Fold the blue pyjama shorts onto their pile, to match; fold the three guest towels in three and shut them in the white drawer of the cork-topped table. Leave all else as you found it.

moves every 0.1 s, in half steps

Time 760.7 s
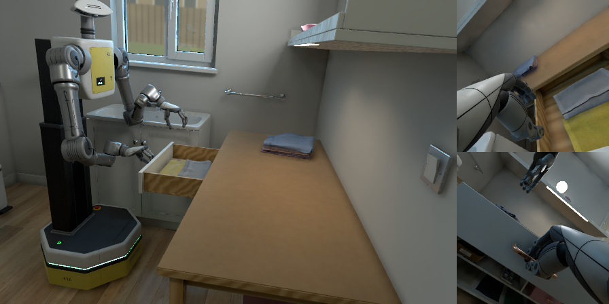C519 R411668645570571490570430491000t518544633i527555634m506553634r489556631e346626569 L439620675526597500403526499060t512487634i525411636m507411636r489410631e359628734

R519488500t502529486i494486493
R534488498t502529486m500495497r500496498
R547488496t504531485i497489495r499500500
R555486494t504533484r500501501
R557486493t504534484r500501501e537490496
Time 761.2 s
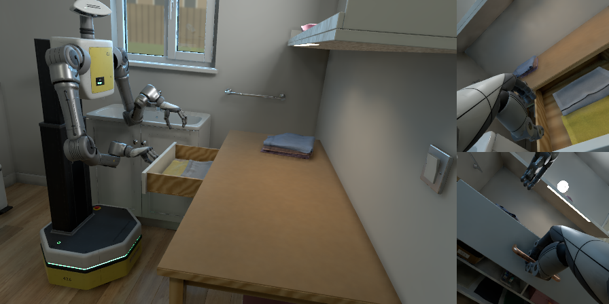C519 R419668644570571490570429491000t517541634i524550632m507550632r489553629e350626569 L439620675526597500403526499060t512487634i525411636m507411636r489410631e359628734

R555486494t504533484e537488496
R555486494t504533485i497492496e536488497
R555486494t504533485r500499500
R557486493t504533484i498492495
R555486494t504533484i499491495
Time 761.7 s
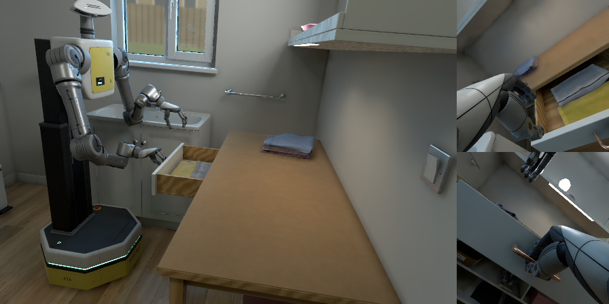C519 R431668642570570490570429491000t517541634i524550632m507550632r489552630e357624569 L439620675526597500403526500060t512487634i525411636m507411636r489410631e359628734

R555486494i498492495r500499500
R555486494t507532485i497493496
R557484493t507531485i498493496
R557484493r500499500e537486498
R557486493i499493496
